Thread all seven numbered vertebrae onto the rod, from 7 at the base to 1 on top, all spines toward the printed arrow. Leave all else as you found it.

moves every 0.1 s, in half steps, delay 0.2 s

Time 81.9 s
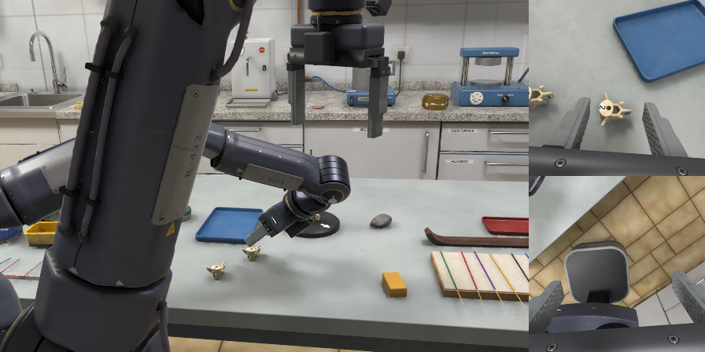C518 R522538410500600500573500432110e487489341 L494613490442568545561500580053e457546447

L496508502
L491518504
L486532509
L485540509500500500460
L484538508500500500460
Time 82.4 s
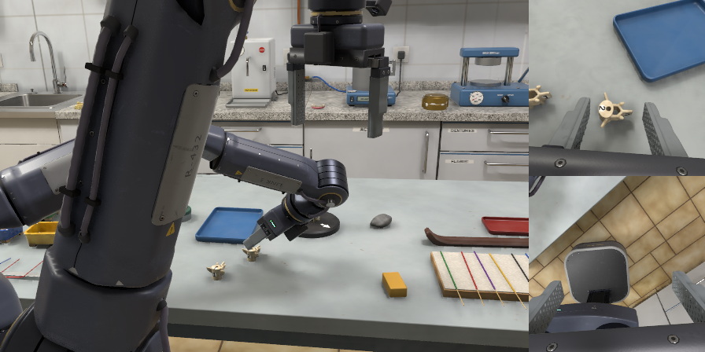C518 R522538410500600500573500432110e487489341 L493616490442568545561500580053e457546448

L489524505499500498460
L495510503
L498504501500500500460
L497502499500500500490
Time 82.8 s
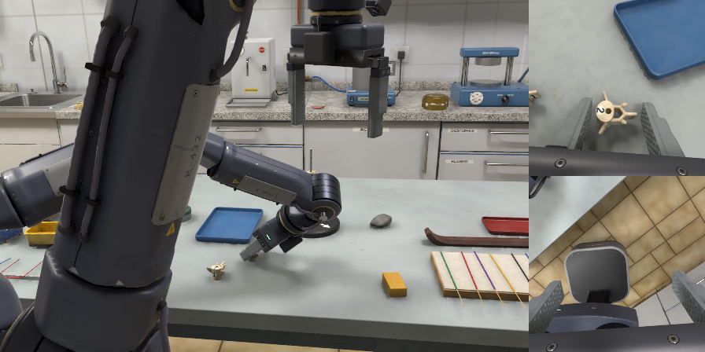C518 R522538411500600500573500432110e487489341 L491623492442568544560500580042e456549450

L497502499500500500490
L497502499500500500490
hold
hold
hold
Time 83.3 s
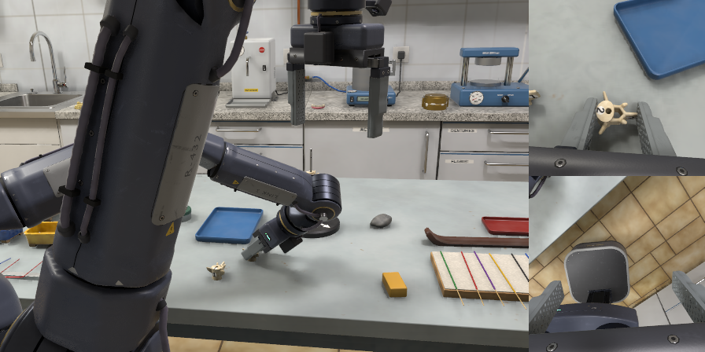C518 R522538410500600500573500432110e487489341 L491623492442568544560500580039e456549450

hold
L497486499
L498470501500502500500
L500450504500510500500
L503442505500518500500
L507446510500526500500
L511454515500534500500
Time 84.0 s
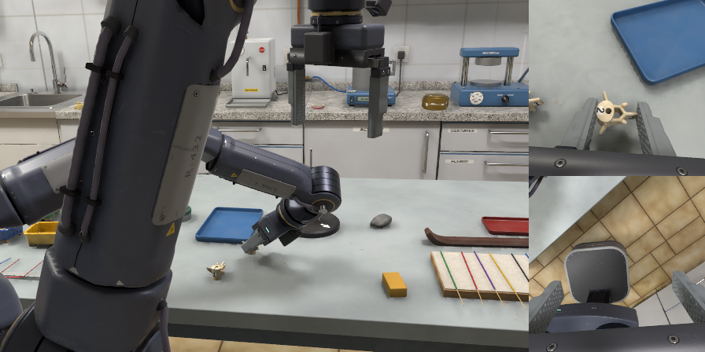C518 R522538411500600500573500431110e487489341 L491617493443568546563500578039e455545450

L513460518500536500500
L516462519500538500500
L516464519499538498500
L516464521499538498500
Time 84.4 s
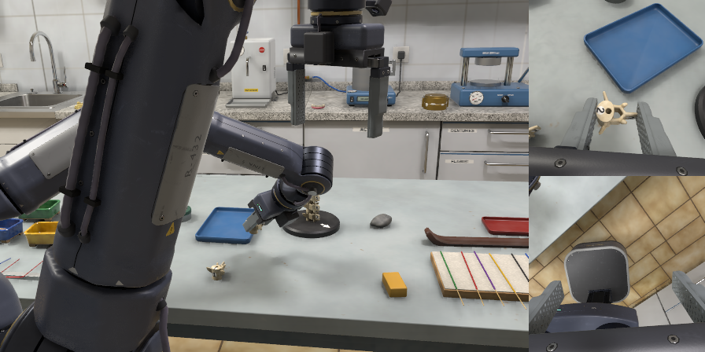C518 R522538410500600500573500432110e487489341 L494607496455568558579500561039e450534449

L515466522500538500500
L517466523500538500500
L517464523500538500500e468464502
L517466523500538500500
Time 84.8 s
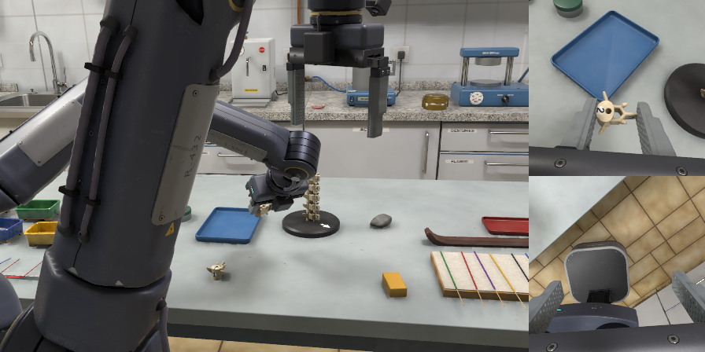C518 R522538411500600500573500432110e487489341 L498600500473568568593500537039e444525450

L517466523502538499500
L518466525501538497500
L519468522499538498500
L519468522500538500500
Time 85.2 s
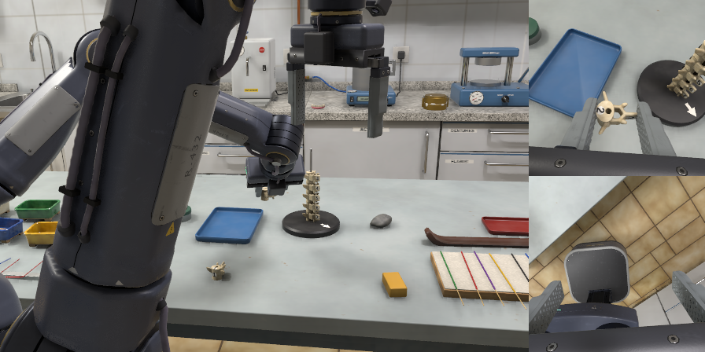C518 R522538411500600500573500431110e487489341 L502593505493568573600500509039e437518451

L519466522500540500500
L517466523500538500500
L519468522500538500500
L519468522499538498500
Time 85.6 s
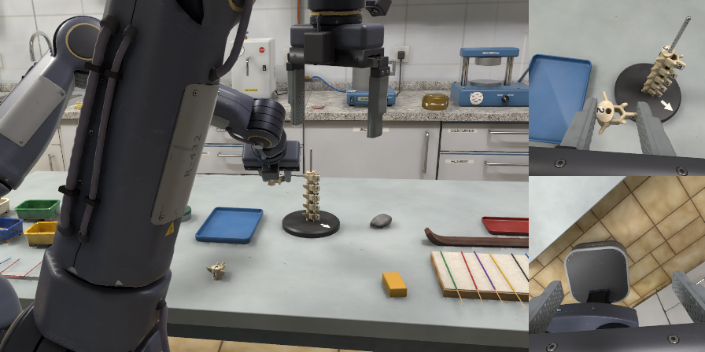C518 R522538411500600500573500432110e487489341 L506586510514568572598500481039e428514455

L519468522499538498500
L519468522502538499500
L522468523502538499500
L522470523500538500500
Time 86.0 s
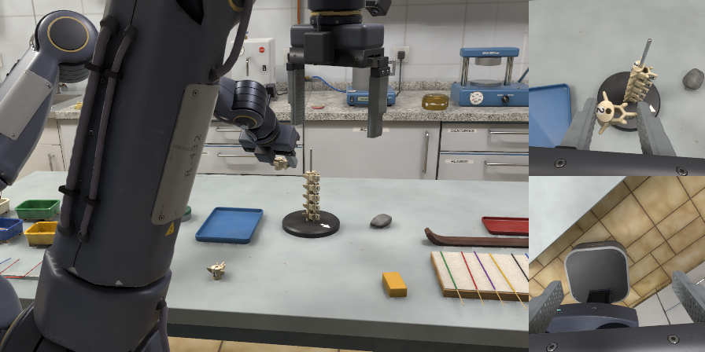C518 R522538411500600500573500432110e487489341 L511580515533568565589500455039e420512459

L524474524500536500500
L525476526500532500500
L524480522499522498500
L517488517499512498500
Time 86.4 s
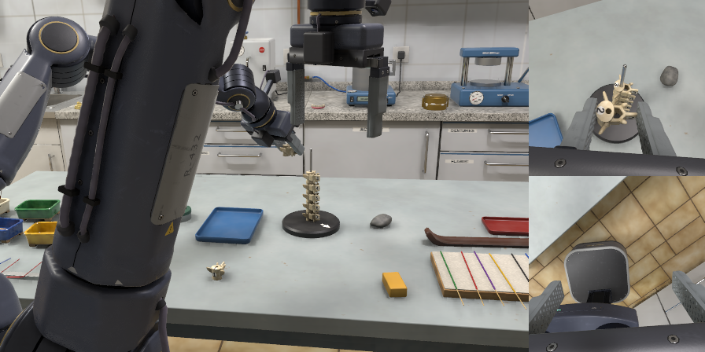C518 R522538411500600500573500432110e487489341 L516574520549568554574500432039e414515465

L510494507502506499500
hold
hold
hold
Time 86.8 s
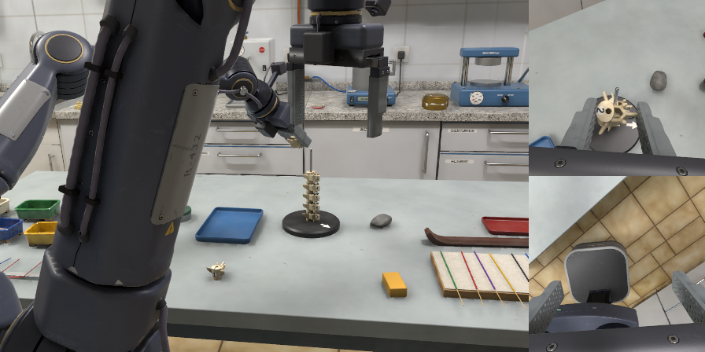C518 R522538411500600500573500432110e487489341 L520571524555568548565500424039e414520469

hold
L497498499
L506498504
L518498511
L530500517
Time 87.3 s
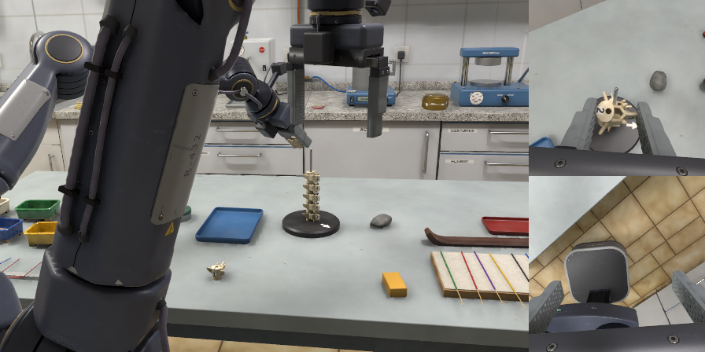C518 R522538411500600500573500432110e487489341 L520571524556568548565500424039e414520469

L534500522
L531502519
L520504510
L509506505
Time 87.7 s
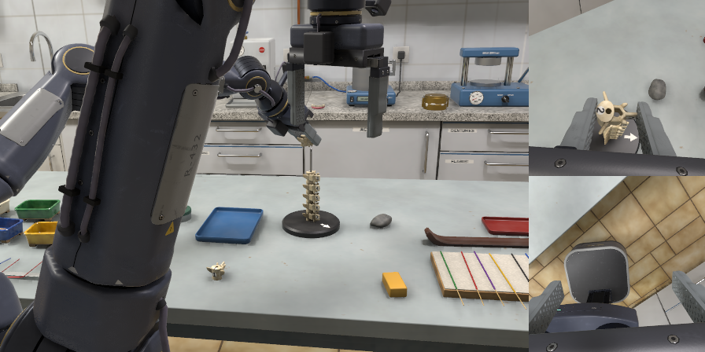C518 R522538411500600500573500431110e487489341 L527572528555568548565500424039e421526470

L503506501
L499508498
L497508499
L497508499
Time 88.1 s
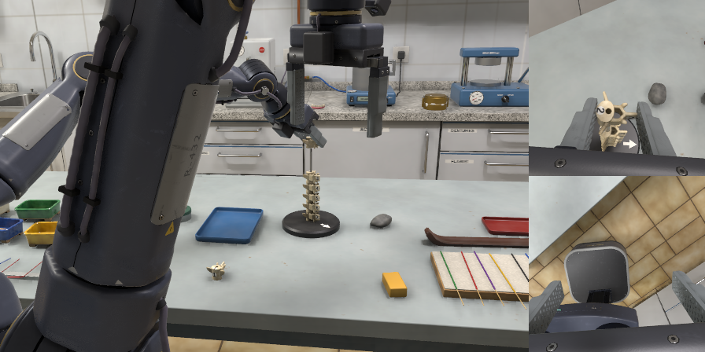C518 R522538411500600500573500432110e487489341 L529573530556568548565500424039e424529471

L497510499
L497510499
hold
hold
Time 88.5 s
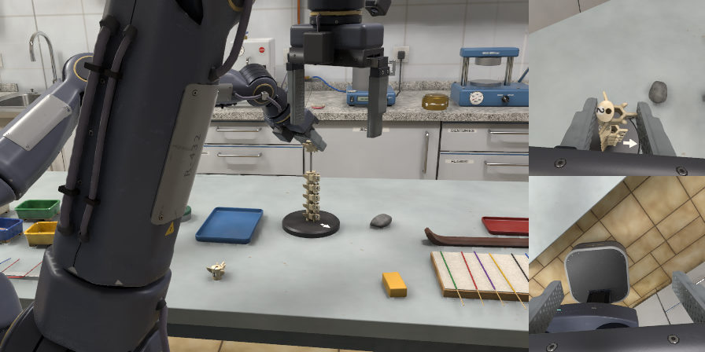C518 R522538411500600500573500431110e487489341 L529576529556568548565500424039e424530471

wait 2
L497506499
L497516499
L499532498
L499540498
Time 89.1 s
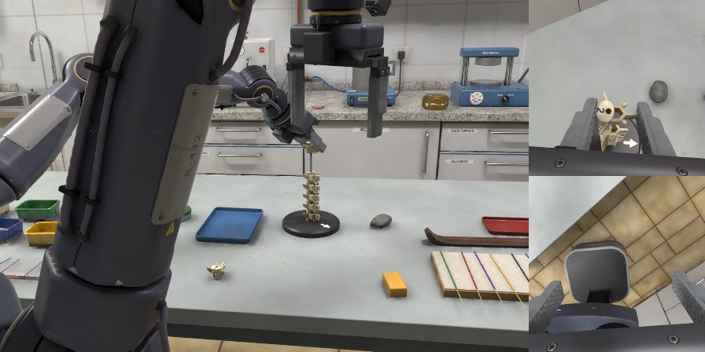C518 R522538411500600500573500431110e487489341 L529577529556568548565500424039e424530471

L499540498
L497534499
L497522499
L497512499500500500514
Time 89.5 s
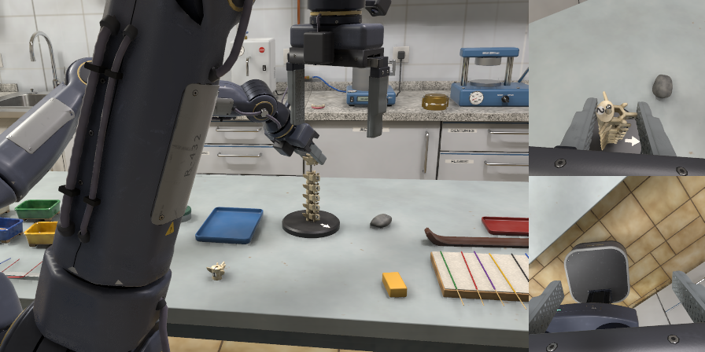C518 R522538411500600500573500432110e487489341 L529584530555568548565500424039e425532472

L499504498
hold
hold
hold
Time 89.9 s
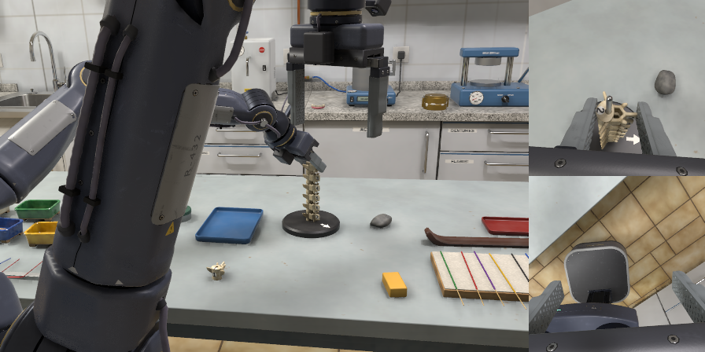C518 R522538411500600500573500432110e487489341 L529588530556568548565500424039e425533473

hold
hold
hold
hold
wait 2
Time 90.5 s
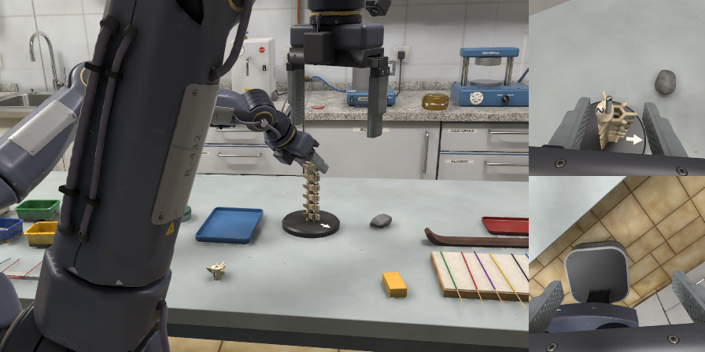C518 R522538411500600500573500432110e487489341 L529588530555568548565500424053e425533473

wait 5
L488494488
L476492476500498500500
L462490465500490500500
L454494458500482500500
L456500457500474500500
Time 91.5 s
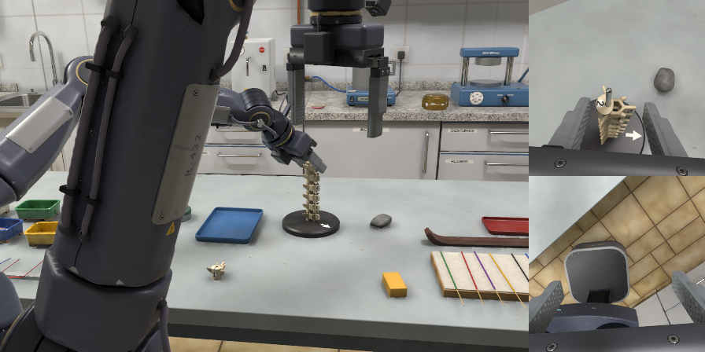C518 R522538411500600500573500432110e487489341 L527587527555568548566500425053e423530472

L459508459500466500500
L465512463500462500500
L466512465500460500500
L466514465498460501500
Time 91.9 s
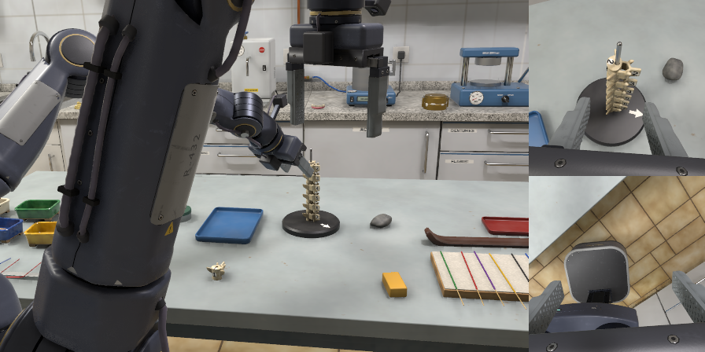C518 R522538411500600500573500431110e487489341 L518588519546568557578500437053e421518464

L465514463498460501500e532490465
L466516465501462502500
L467516462501462502500
L467518462500462500500
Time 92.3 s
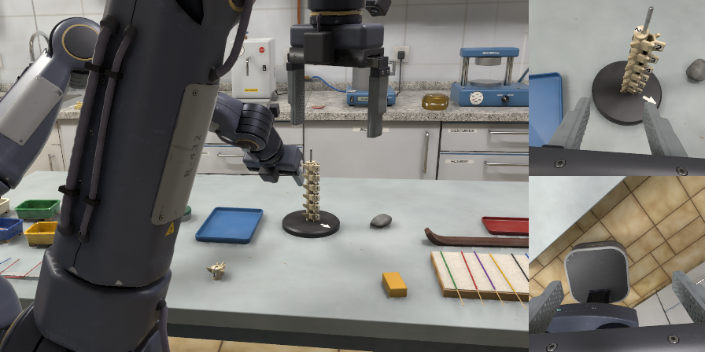C518 R522538411500600500573500432110e487489341 L511591512528568568593499462053e427514457

L468518464500462500500
L468518464500460500500
L468520464500460500500
L468520464500462500500
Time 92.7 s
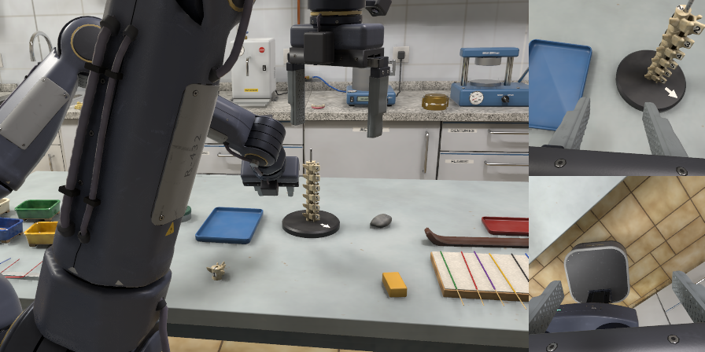C518 R522538411500600500573500432110e487489341 L504595504508568573599500489053e433514451

L468518464498462501500
L468518464498462501500
L467520462500462500500
L468520464500462500500
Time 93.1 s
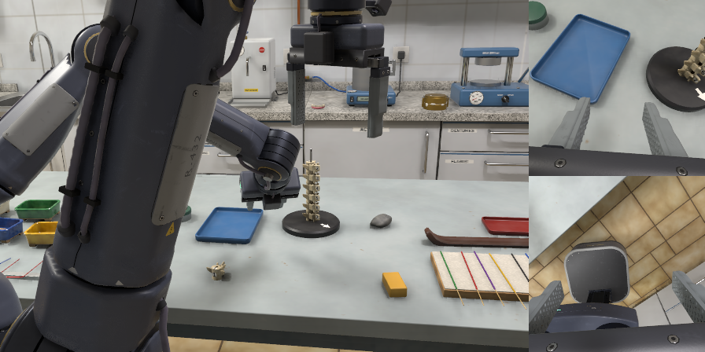C518 R522538411500600500573500431110e487489341 L498599497487568572598499518053e439517447

L469518466500462500500
L469518462501460502500
L470518463500462500500
L469520462500462500500
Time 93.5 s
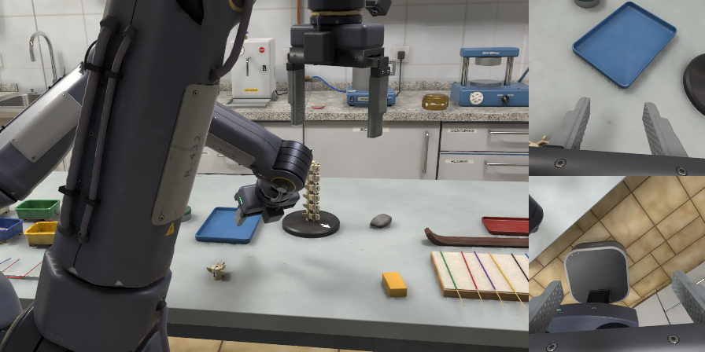C518 R522538411500600500573500431110e487489341 L491603489468568566589499545053e444521445

L467520462500462500500
L467520462498462501500
L468518464498462501500
L471518465500464500500
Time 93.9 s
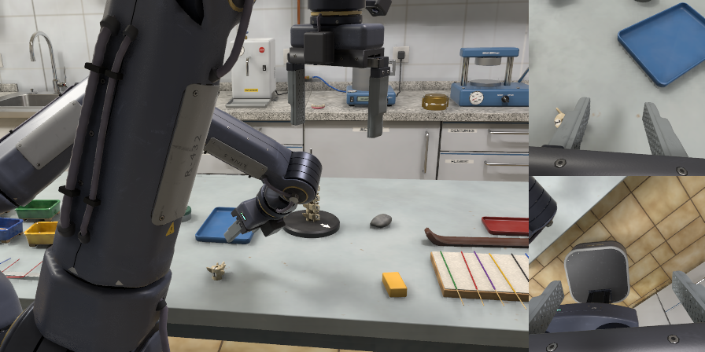C518 R522538411500600500573500432110e487489341 L485608481451568554574499568053e448525444

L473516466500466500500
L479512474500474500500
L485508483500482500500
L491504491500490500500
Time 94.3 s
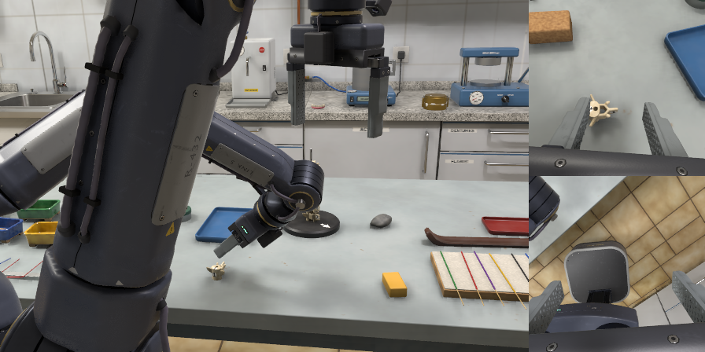C518 R522538411500600500573500432110e487489341 L479612474438568539553500585053e450529445

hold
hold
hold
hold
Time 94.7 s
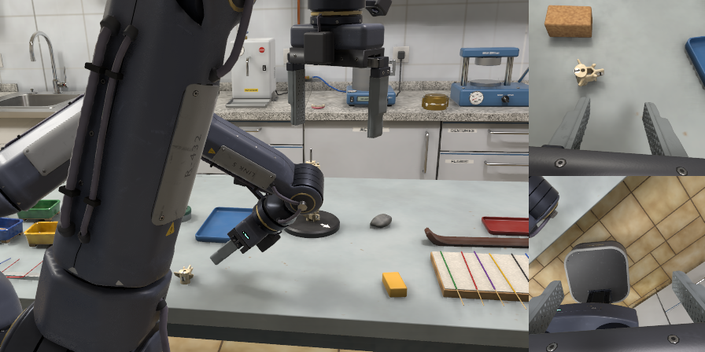C518 R522538411500600500573500432110e487489341 L477613472435568534545500589053e450530445

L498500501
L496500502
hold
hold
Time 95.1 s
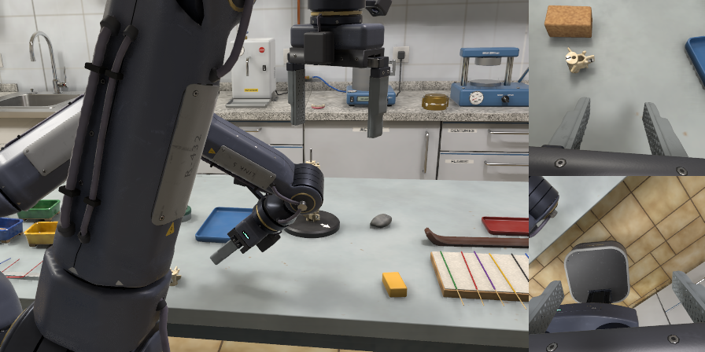C518 R522538411500600500573500432110e487489341 L477613472435568534546500589053e450530445

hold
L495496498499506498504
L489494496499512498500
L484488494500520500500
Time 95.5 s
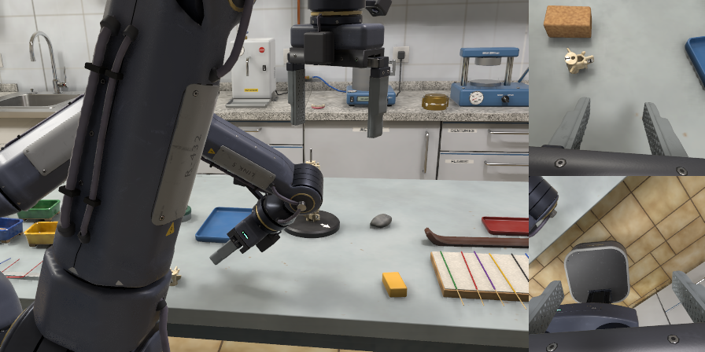C518 R522538411500600500573500432110e487489341 L477613472435568534546500589053e450530446

L480486494500528500500
L476482491500534500500
L473482490500536500500
L473484490500536500500
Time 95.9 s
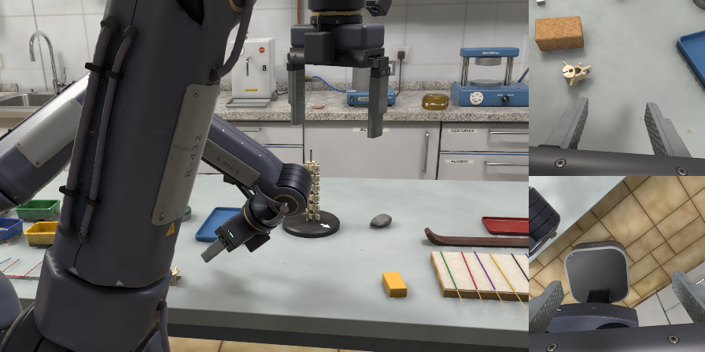C518 R522538410500600500573500432110e487489341 L474611471442568544560500580057e447524445

L473484490500536500500
L473486490500536500500
L472490491500536500500
L471494489500536500500
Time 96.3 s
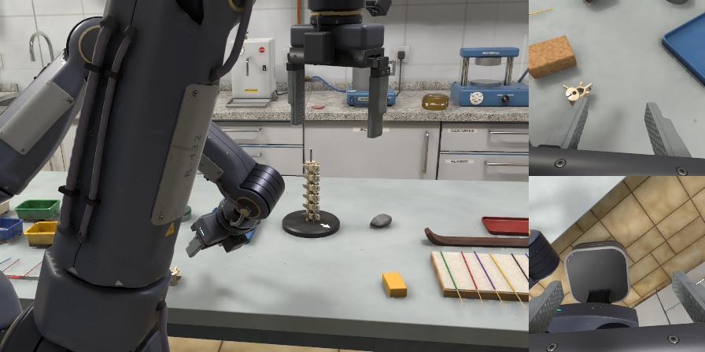C518 R522538411500600500573500432110e487489341 L468608469455568558579500561057e440514442

L471498489500536500500
L471502489500536500500
L472506491500536500500
L473510490500536500500
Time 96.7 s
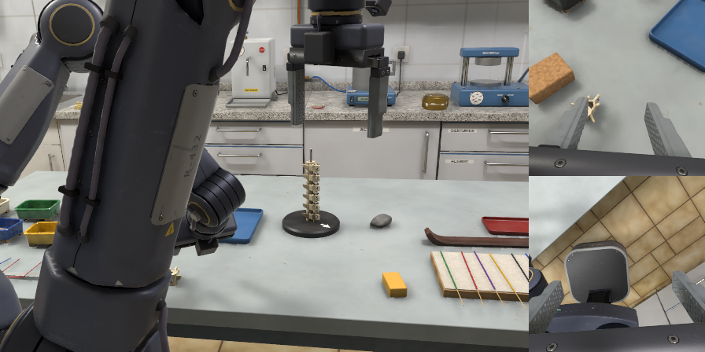C518 R522538411500600500573500432110e487489341 L463607467473568568593500537057e432507441

L473512490500534500500
L473514490500534500500
L473514490500536500500
L476514491500534500500
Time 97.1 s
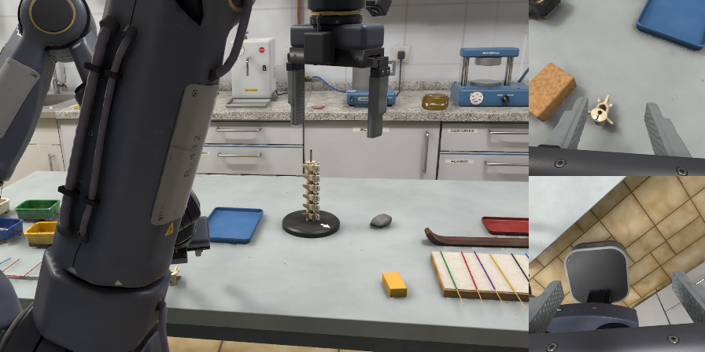C518 R522538411500600500573500432110e487489341 L457609466492568573599500511057e426503440

L478514490500532500500
L483510492500524500500
L489506494500516500500
hold
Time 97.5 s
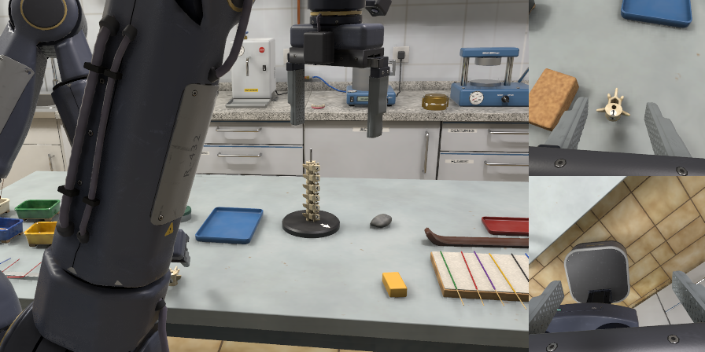C518 R522538411500600500573500432110e487489341 L452613464510568573599500486057e423501440

hold
hold
hold
L499508503
L501518506
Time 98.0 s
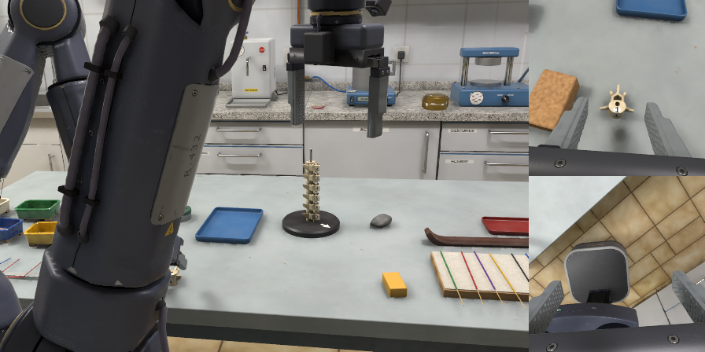C518 R522538411500600500573500432110e487489341 L452613463513568572598500482057e422501441

L501534513
L502542514497500499460
L501536513497500499460
L502524508500500500460
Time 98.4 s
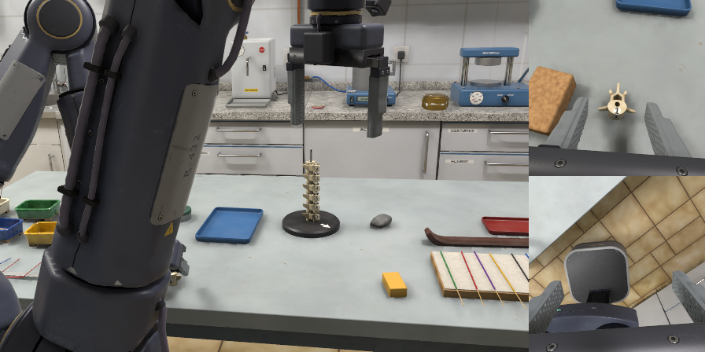C518 R522538411500600500573500432110e487489341 L452619465513568572598500482057e426504443

L500512504
L498504501500500500460
L498504501500500500490
L498504501500500500490
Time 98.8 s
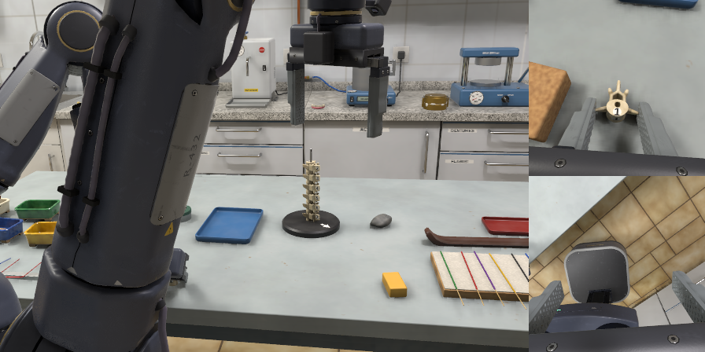C518 R522538410500600500573500432110e487489341 L453623467513568572598500482041e431509445

L498504501498500501490
hold
hold
hold
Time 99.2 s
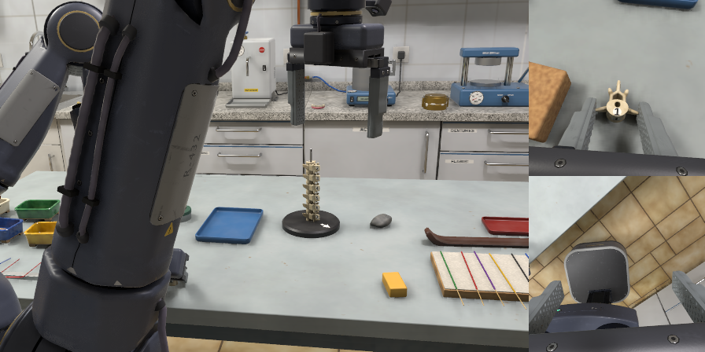C518 R522538410500600500573500431110e487489341 L453623467513568572598500482041e431509445

hold
L498490501500502500500
L500476500500504500500
L502458499499512498500
L504450500499520498500
L510456502500528500500
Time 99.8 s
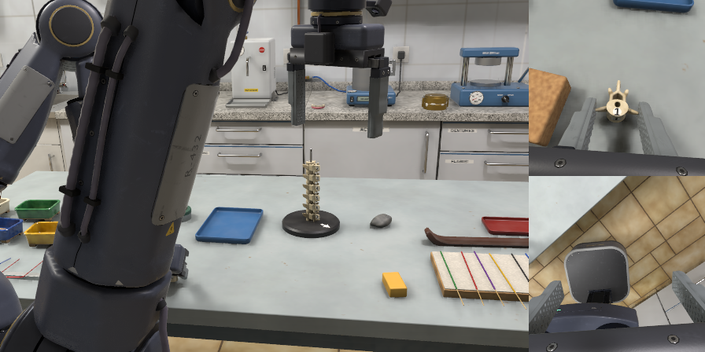C518 R522538411500600500573500432110e487490341 L453620467515568572598500480041e428507445

L517466503500536500500
L524474504500538500500
L528478507500540500500
L529484506500540500500
